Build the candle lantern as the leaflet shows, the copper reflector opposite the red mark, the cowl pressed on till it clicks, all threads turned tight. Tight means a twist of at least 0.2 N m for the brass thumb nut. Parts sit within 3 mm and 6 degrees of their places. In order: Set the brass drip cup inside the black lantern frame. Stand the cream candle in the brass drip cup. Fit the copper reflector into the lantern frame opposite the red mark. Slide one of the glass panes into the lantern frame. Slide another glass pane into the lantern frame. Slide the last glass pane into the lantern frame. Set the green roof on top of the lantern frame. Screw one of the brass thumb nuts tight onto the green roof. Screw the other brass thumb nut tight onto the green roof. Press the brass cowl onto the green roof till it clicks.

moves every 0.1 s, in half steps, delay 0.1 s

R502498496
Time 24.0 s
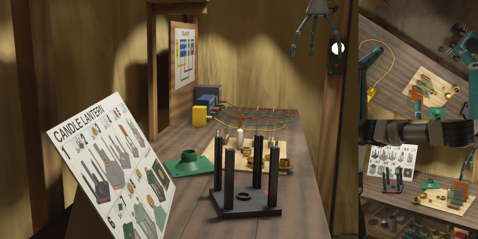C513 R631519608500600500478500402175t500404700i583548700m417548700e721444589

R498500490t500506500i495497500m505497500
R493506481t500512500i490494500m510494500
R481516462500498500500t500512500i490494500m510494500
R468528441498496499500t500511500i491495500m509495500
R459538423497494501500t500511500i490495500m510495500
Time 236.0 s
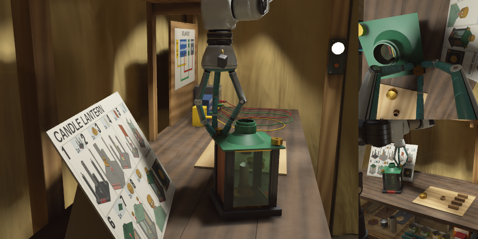C513 R526558472500600500415500552026t500481698i518504699m486514699e591459533

Ri500500499
Rt500499500i501502501m497499500
Rt500497501i502504501m496498500
Rt500497501m497497500
Rt500498501i501503501m498498501
hold
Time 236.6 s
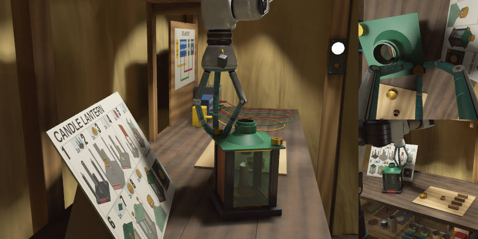C513 R526558472500600500415500552031t500479699i520509699m482513699e591459533

hold
R502486496t500499500i500501500
R502472496
R501444498
R503422499t500497500i502502500m497501499e504454506
R508416506t500492500i507504500m492504499
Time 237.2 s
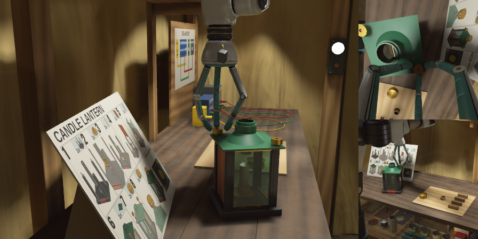C513 R526554472500600500415500552033t500477699i520511699m481512700e591457533

R516426517t500487500i511507500m488506500
R529460536501500498500t500487500i512507500m488507500
R542494556
R552530571t500496500m496502500
R560552579e543516582
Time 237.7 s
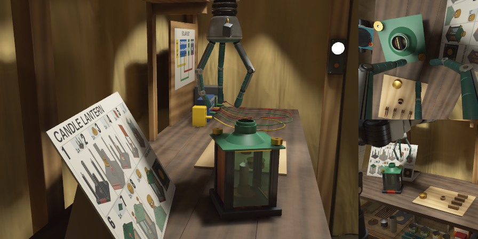C513 R530542478500600500415500552065t500461699i533519699m467520699e595449541

R563568581
R561574580500498500500
R560578578
R559582577
R558582574e544538556
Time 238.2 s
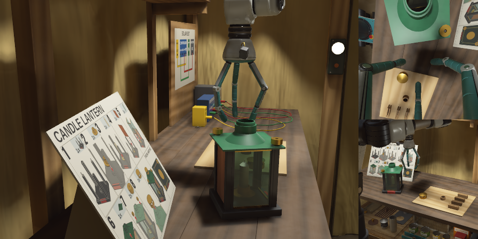C513 R542556496500600500414500552067t500460699i534520699m465520699e604455558

R558584574e546534553
R556582573
R556582573
R553578570
R548570563502498501500
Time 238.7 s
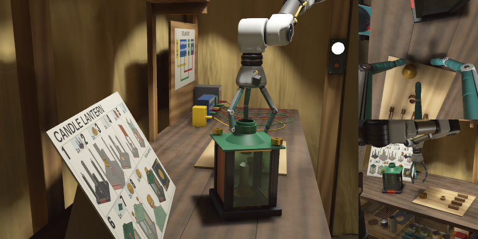C513 R554574513500600500414500552067t500460699i534520699m465520699e615463570

R536552546
R526534530
R514516513
hold
hold
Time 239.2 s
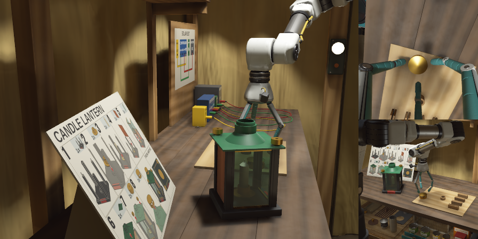C513 R561586523500600500414500551067t500460699i534520699m465520699e622468576

hold
R503508499
R503520499
R503538499e495516493
R501548498t500502500i498498500m502499500
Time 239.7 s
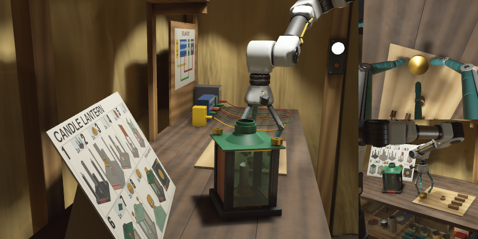C513 R562588523500600500414500551067t500460699i534520699m465520699e622469576

R501548498498500499500t500505500i496497500m504498500
R500536496
R503520499t500505500i496498500m504498500
R501508498t500505500i496498500m504497500
Rt500505500i496498500m504497500
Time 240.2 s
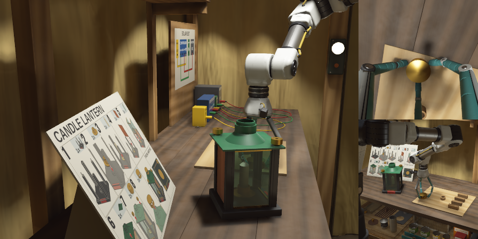C513 R562597523501600500414501551056t500466699i530517699m470517699e620474574

Rt500505500i496498500m504498500
Rt500499500i499500500m504498500
Rt500501500i498499500m502499500
Rt500516496i480488494m519489494
Rt500531490i462478485m537479485
Rt500540484i451471475m549472475
R502494496
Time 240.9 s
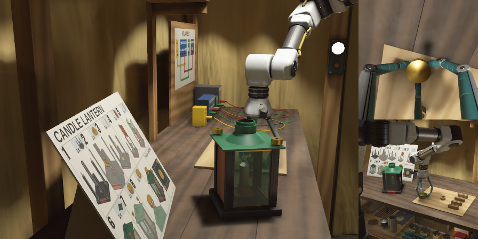C513 R562597523500600499414501551047t500471699i526515699m474515699e620474574

R502486496t500536487i451471476
R500474496i451470475m549471475
R498454490
R494436480
R489422459e484462492
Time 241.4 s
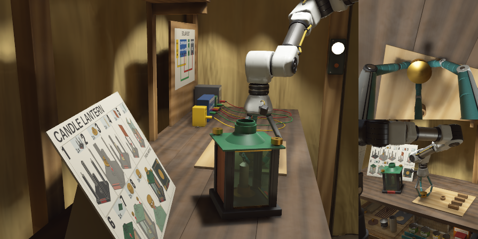C513 R561594523500600499414501551045t500474697i526516699m475516699e620472574

R482414440i450471475e473454483
R477408427
R476406420
R475406417
R475406417
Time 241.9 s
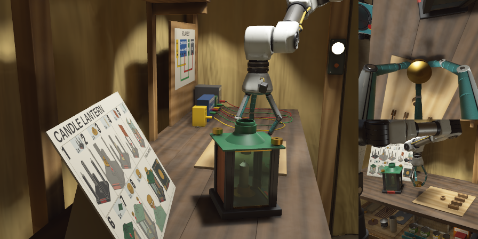C513 R557575511500600499414500551045t500474697i526517699m475515699e615463571

R473406416
R473406416
R474408415e459454447
R472412414e459454443
R471418408t500534488i450471475m550472475e458456435
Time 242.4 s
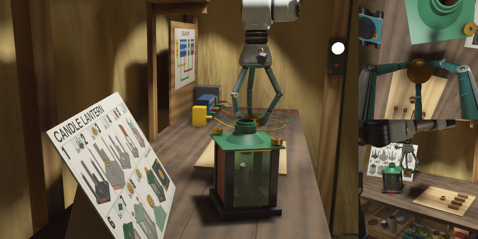C513 R551556493500600500414500551045t500474697i526517699m474515699e606454561

R469424403
R468438396
R468458391
R469484399
R472506414
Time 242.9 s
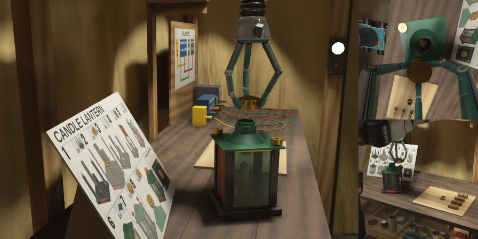C513 R544541472501600500414501551045t500474697i526517699m475516699e597447544

R485522444
R494524471i449472475m550473475e491514478
R500516491
R501506498
hold
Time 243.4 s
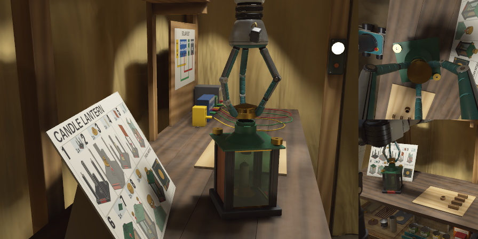C513 R541544460501600500414501551045t500474697i526517699m475516699e592450534

hold
R502500496
R504502495502500505500
R507504495505500509500
R509506495
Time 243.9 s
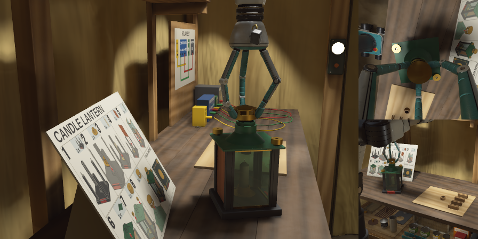C513 R541545460499600500414499551045t500474697i526517699m475516699e592450534

R506506496
R504508497
R501510498t500533489i449472474m551474475
R501510498
R502510496
